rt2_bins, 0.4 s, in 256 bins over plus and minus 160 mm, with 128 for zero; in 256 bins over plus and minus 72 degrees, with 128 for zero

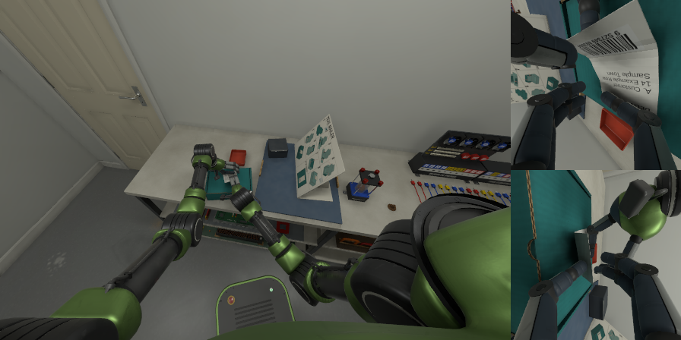R 617 -8 122, 95 11 -29, 29 4 96, 20, tips 0 -22 146, 12 16 146, -12 15 146. L 690 -21 98, 3 -73 -68, 25 67 -70, 21, tips 0 16 143, 12 -23 147, -12 -23 147. Base. Head -12 52. Camera 106 -15 843, 60 -13 -79, -21 -98 0

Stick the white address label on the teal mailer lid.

0 118 129 128 128 128 128 220 128 130 128 128 128 128 128 128 128 128 128 128 128 128 128 173 128 134 129 128 128 128 128 128 128 128 128 128 128 128
